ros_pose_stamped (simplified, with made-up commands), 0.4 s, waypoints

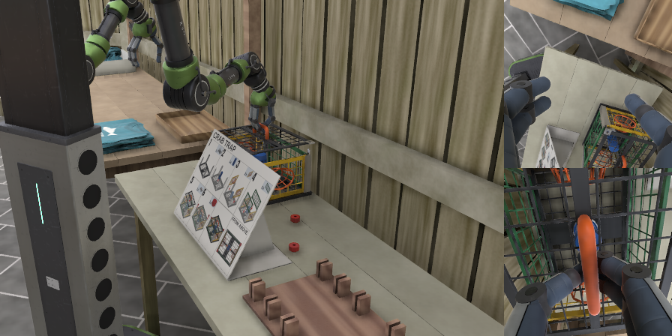R 567 -237 988, -5 3 -100, -83 56 6, 0, tips 0 -1 142, 12 -2 144, -12 -1 144. L 555 231 1183, 0 0 -100, 94 -34 0, 79, tips 0 49 146, 12 -48 147, -12 -48 147. Base. Camera -1006 -1081 1582, 81 45 -38, 49 -87 0
right_pose: {position: {x: 0.5675, y: -0.2374, z: 0.9880}, orientation: {x: 0.470, y: -0.882, z: -0.026, w: 0.014}}
right_gripper: {position: 0.0000}
right_thumb: {thumb_x: 0.0000, thumb_y: -0.0011, thumb_z: 0.1416}
right_index: {index_x: 0.0115, index_y: -0.0018, index_z: 0.1443}
right_middle: {middle_x: -0.0115, middle_y: -0.0007, middle_z: 0.1443}
left_pose: {position: {x: 0.5546, y: 0.2305, z: 1.1833}, orientation: {x: 0.820, y: 0.573, z: 0.001, w: 0.001}}
left_gripper: {position: 0.0794}
left_thumb: {thumb_x: 0.0000, thumb_y: 0.0489, thumb_z: 0.1458}
left_index: {index_x: 0.0115, index_y: -0.0475, index_z: 0.1466}
left_middle: {middle_x: -0.0115, middle_y: -0.0476, middle_z: 0.1468}
base: {forward: 0.0000, left: 0.0000, turn_left: 0.000}

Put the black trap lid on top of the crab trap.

right_pose: {position: {x: 0.5659, y: -0.2359, z: 0.9850}, orientation: {x: 0.472, y: -0.881, z: -0.035, w: 0.001}}
right_thumb: {thumb_x: 0.0000, thumb_y: 0.0223, thumb_z: 0.1253}
right_index: {index_x: 0.0115, index_y: -0.0231, index_z: 0.1309}
right_middle: {middle_x: -0.0115, middle_y: -0.0217, middle_z: 0.1315}
left_pose: {position: {x: 0.5544, y: 0.2308, z: 1.1833}, orientation: {x: 0.820, y: 0.573, z: 0.000, w: 0.000}}
left_gripper: {position: 0.0797}
left_thumb: {thumb_x: 0.0000, thumb_y: 0.0491, thumb_z: 0.1458}
left_index: {index_x: 0.0115, index_y: -0.0478, index_z: 0.1466}
left_middle: {middle_x: -0.0115, middle_y: -0.0480, middle_z: 0.1468}
